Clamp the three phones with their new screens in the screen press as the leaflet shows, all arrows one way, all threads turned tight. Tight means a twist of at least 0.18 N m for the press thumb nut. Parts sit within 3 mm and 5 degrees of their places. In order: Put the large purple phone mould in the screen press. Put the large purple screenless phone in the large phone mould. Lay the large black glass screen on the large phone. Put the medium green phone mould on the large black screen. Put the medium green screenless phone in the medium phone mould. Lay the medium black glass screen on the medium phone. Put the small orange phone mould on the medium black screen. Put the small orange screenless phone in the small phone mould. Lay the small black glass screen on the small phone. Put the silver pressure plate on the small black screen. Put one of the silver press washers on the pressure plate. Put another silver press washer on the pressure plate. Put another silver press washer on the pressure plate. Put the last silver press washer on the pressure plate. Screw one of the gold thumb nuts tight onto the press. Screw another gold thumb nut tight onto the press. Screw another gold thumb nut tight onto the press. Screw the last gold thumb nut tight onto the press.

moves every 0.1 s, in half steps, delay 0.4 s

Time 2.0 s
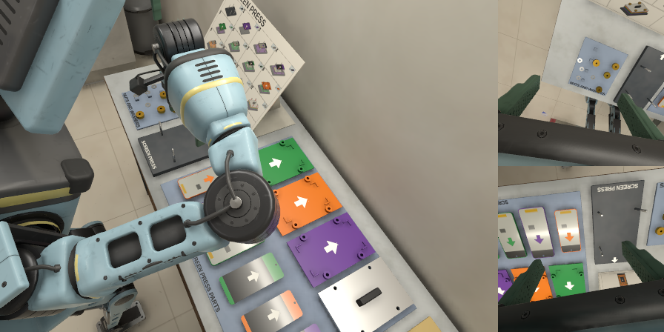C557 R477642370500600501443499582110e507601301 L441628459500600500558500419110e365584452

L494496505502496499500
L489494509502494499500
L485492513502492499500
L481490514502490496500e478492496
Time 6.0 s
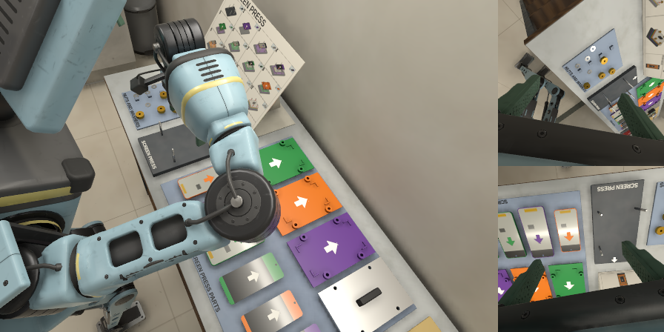C557 R477642371500600501443500582110e507601301 L409653463537588469586455475110e320631458

L531504465511524506500e543490515
L528502468511522506500e542486514
L525500470512520505500e539482511
L519500473514520507500e538478509
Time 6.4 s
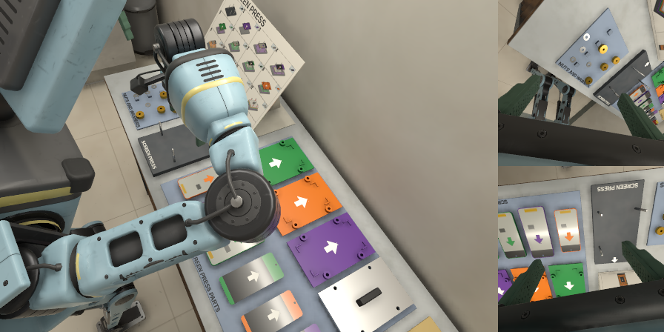C557 R477642371500600500443500582110e507601301 L417655455528591468581460457110e330631462

L517496477514518507500e536476508
L514498480514518507500e535476506
Re498498501 L514496482515516508500e532472503
L511496485515514508500e525470502
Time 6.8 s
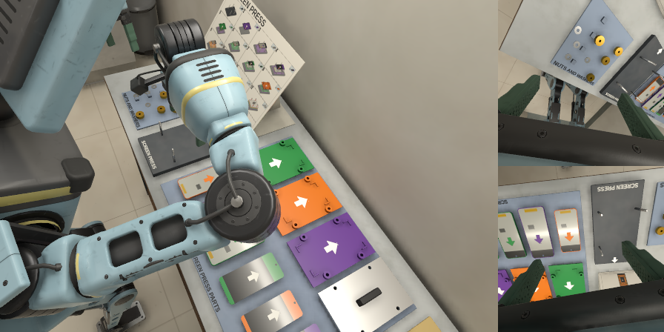C557 R477642371500600500443500582110e507601301 L422655449520594472575467443110e337629464

L508496488514512507500e524472500
L505494490514512507500e521476500
L503494495514510507500e520474498
L503494495512508505500
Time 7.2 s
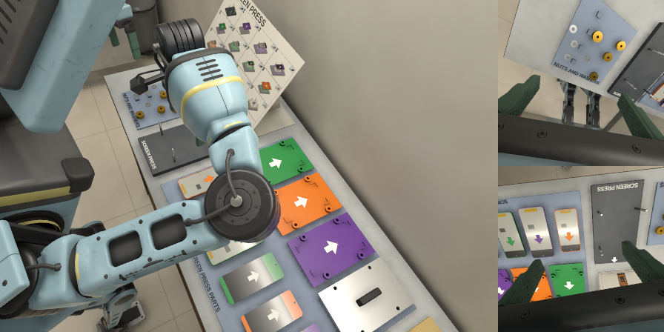C557 R477642371500600500443500582110e507601301 L425655445511597480568478430110e345623465

L502496496511508504500e510476496
L500498497510508505500
L502494499510506505500e510478496
L502496499508504503500
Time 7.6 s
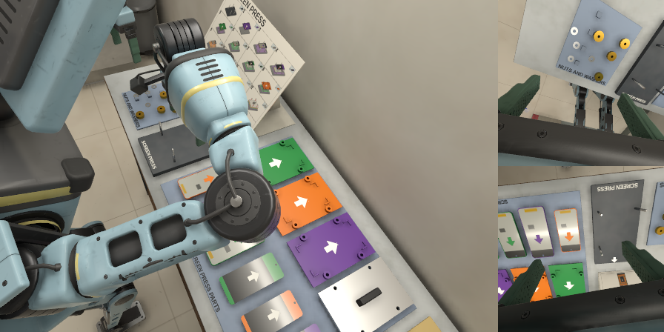C557 R477642371500600501443499582110e507601301 L426653443505599490563489423110e350617465

L500496500505502503500
L500498500504502502500
L500498500e500488497
L500498500501500502500
